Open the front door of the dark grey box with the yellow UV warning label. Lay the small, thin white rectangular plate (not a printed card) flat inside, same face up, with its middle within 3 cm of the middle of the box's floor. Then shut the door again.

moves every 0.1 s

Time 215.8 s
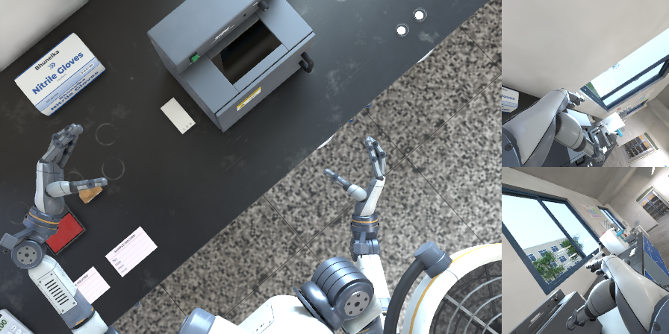C583 R558791286439498579574463556096t515488623i521606624m504606625r487607622l472604602e572765183 L424743282588490547548503412096t515512623i521394624m504394625r487393622l472396602e430769184

hold
Rm500498500
Ri498500500m500481499r500489501l500498501
Ri496500500m500456485r500458494l502476507
Ri495500500m502445462r502437467l506446496
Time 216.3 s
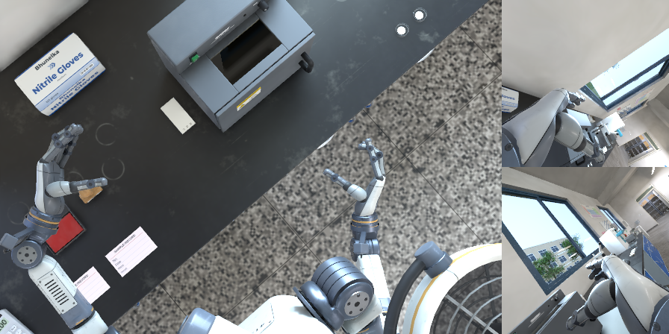C583 R558791286439498579574463556086t515488623i518605624m504572617r487577620l473589608e572765183 L424743282588490547548503412096t515512623i521394624m504394625r487393622l472396602e430769184

Rm502459456r503450448l507439468
Ri498500500m502483469r502477457l505462455
Rl501489465
Rm500499494l500500486
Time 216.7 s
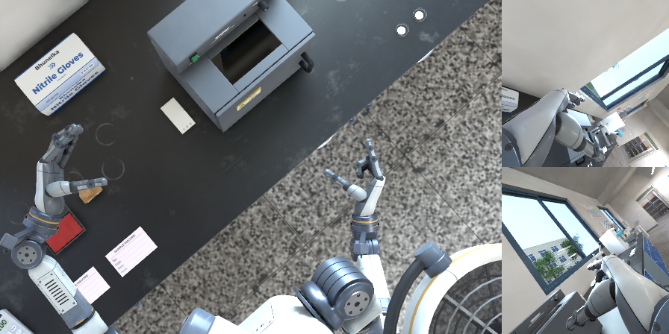C583 R558791286439498579574463556072t515488623i516605624m506544578r490539571l478538564e572765183 L424743282588490547548503412096t515512623i521394624m504394625r487393622l472396602e430769184

Rm500500496r500500498l500501494
Rm500500497r500500498 Lt507496501i500497499m500499500
Rr500500498 Lt537474501i501491496m500491499r500496499
Rr500500498 Lt558443487i503475486m500478495r499487495l497496497
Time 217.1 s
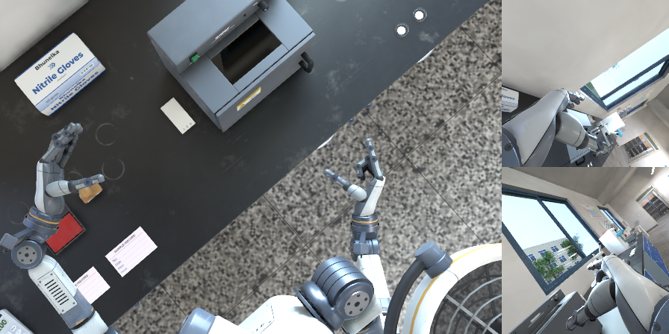C583 R558791286439498579574463556072t515488623i515605624m506544575r490539568l478539560e572765183 L424743282588490547548503412095t539499625i522389622m504388625r487391621l472396602e430769184

Lt550418467i505470479m500461483r497472485l494491493
Rr500500498 Lt510412453i505473478m500465479r496470480l490484486
Rr500501499 Lt485439464i503484485r496479484l491484485
Rr500501499 Lm501491491r498490490l494489489
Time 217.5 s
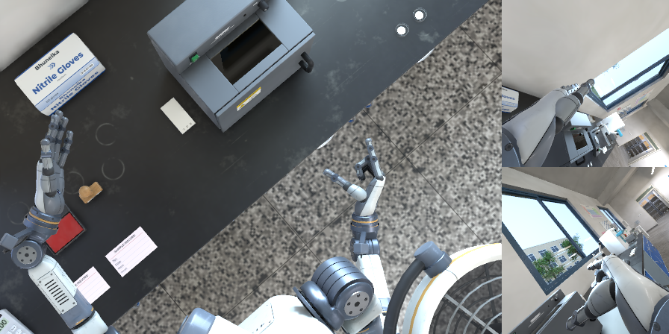C583 R558791286439498579574463556072t515488623i515605624m506544575r490540567l478539560e572765183 L424743282588490547548503412034t566403578i527360601m504349604r483359601l462381590e430769184

Lt488490496r499495495l497495494
Lt492496499l498497496
R500499500 L500502500i500499498l499497496
Re500503497 L500505500t497498499l499498497e500505500
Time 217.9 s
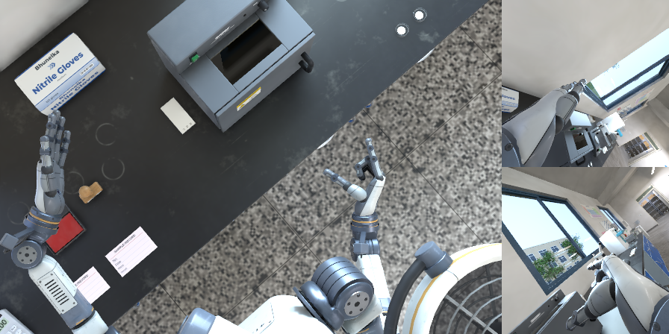C583 R558790286439498579574463556072t515488623i515605624m506544575r490540566l478539560e572765183 L424744282588490547548503412030t556397576i527358599m505346602r482355597l460378586e430769184

Re501506495 L500510500l500498497e500511500
Re501508493 L500514500i500500499l500499499e500515500
Re501509493 L500515500i500500499l500498498e500516500
R500500500e501509494 L500515500t501500500l499498497e500516500
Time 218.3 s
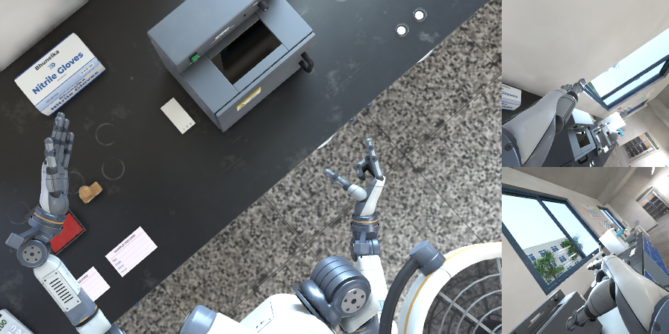C583 R558791286439498579574463556072t515488623i515605624m506544575r490540566l478539560e572768180 L424750282588490547548503412028t556396575i526361602m505346602r482355597l460377586e430774184

Re501508495 L500513500i500499499e500514500
R500500500e500506496 L500509500i500496495l500499498e500510500
L500505500l500498498e500505500
Lt499499500
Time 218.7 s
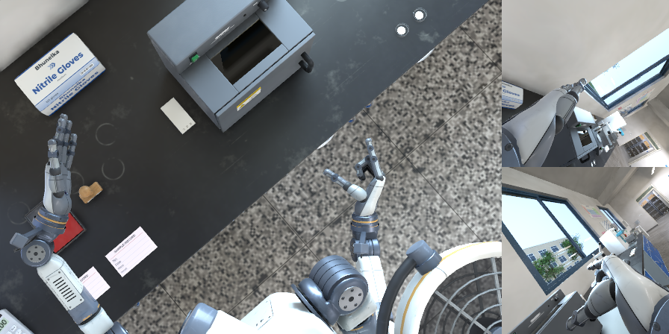C583 R558791286439498579574463556072t515488623i515605624m506544575r490540566l478539560e572771179 L424753282588490547548503412028t557397575i526360601m505346602r482355597l460377586e430779184

hold
Lt499500500l500499498
Lt499499500
hold
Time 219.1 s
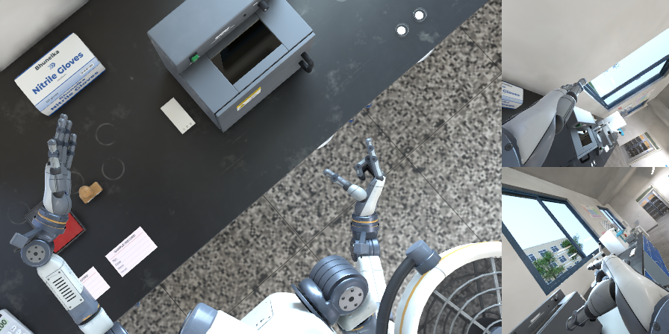C583 R558791286439498579574463556072t515488623i515605624m506544575r490540566l478539560e572771179 L424753282588490547548503412028t556396575i526360601m505346602r482355597l461378586e430779184

R500503500 L500503500t501500500l500499499
R500509500e500508500 L500508500t501500500e500508500
R500516500e500516499 L500515500t499500500l499498498e499516500
R500521500e500521500 L500522500t499500500l499498498e500521500
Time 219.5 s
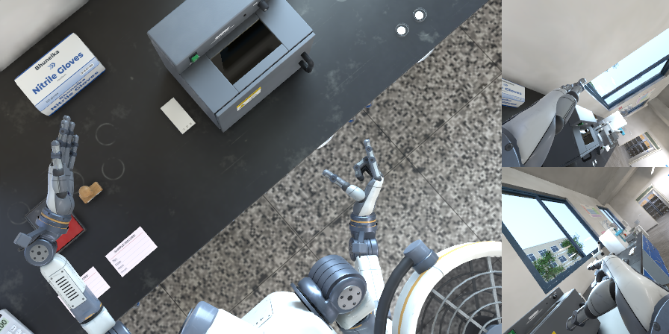C583 R558796286439498579574464556072t515488623i515605624m506544575r490540566l478539560e572775179 L424758282588490547548503412028t555396574i526360601m505346602r483355597l460377585e430782184

R500525500e500522502 L500525500i501497496e501521500
R500524500e500522501 L500524500e501521500
R500522500e500521500 L500522500l500501501e501521500
R500520500e500520499 L500520500e500521500
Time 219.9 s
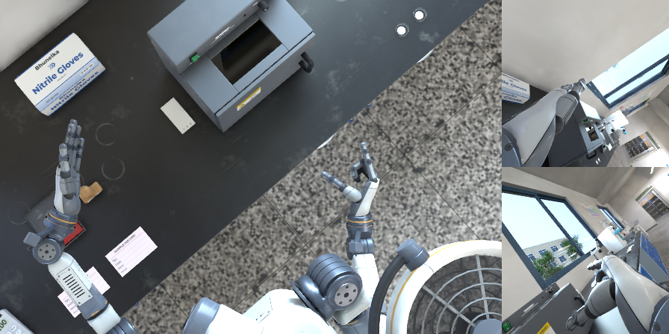C583 R558806286439498579574464556072t515488623i515605624m506544575r490540566l478539560e572784179 L424768282588490547548503412028t556396574i527360601m505346602r482355597l460376584e430792184

R500520500e500520500 L500521500i500497496e500520500
R500519500e500519500 L500519500e500520500
R500519500e500520500 L500519500e500520500
R500520500e500520500 L500520500e500520500
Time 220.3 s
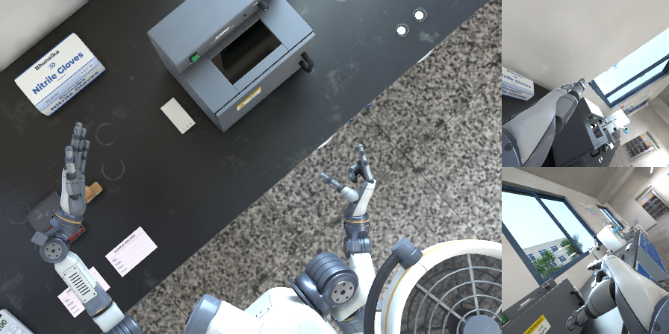C583 R558814286439498579574463556072t515488623i515605624m506544575r490540566l478539560e572793179 L424777282588490547548503412028t556396574i526360601m505346602r483355597l460377585e430800184

R500521500e500521500 L500521500e500520500
R500519500e500520500 L500520500e499520500
R500519500e500520500 L500519500e499520500
R500518500e500519499 L500517500e499520500
